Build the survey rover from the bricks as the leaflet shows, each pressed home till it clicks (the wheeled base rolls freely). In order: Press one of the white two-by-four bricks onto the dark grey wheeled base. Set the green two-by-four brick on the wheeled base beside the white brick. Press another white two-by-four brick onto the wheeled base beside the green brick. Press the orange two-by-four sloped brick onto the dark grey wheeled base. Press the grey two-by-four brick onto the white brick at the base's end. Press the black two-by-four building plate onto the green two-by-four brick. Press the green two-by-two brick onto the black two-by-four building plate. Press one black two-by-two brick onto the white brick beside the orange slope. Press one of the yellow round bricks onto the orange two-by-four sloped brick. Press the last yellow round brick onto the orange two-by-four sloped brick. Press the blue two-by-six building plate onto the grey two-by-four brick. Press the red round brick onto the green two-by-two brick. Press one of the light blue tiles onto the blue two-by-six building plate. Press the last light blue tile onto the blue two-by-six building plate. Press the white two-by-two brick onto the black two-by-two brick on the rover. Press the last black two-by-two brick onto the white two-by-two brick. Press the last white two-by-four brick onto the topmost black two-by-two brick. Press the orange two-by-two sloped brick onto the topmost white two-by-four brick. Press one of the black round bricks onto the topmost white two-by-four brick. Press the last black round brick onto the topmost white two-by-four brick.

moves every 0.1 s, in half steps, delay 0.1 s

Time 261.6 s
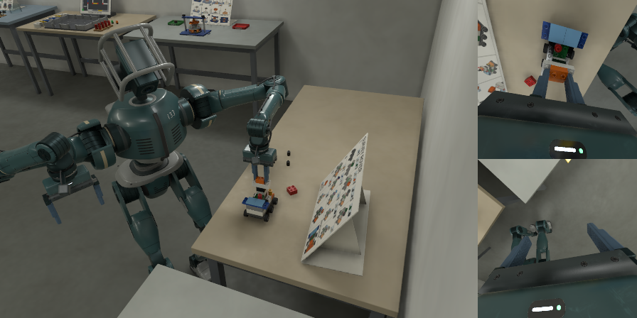C535 R376678448501600500419501442110e312653473 L505717523501600501408501540030e526662595

L502510504502500499500
L502506504
L501504502
L501502502500500500500
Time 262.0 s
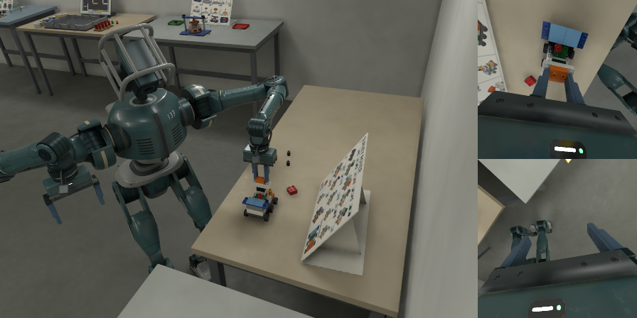C535 R376678448501600500419500442110e312653473 L505717523501600501408500540030e526662595

hold
L500502500
hold
hold
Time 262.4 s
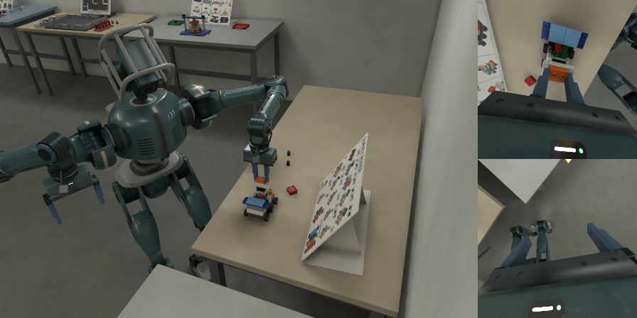C535 R376678448501600500419500442110e312653473 L505717524501600501408500540030e526662595

hold
hold
L500502500500500500512
hold
hold
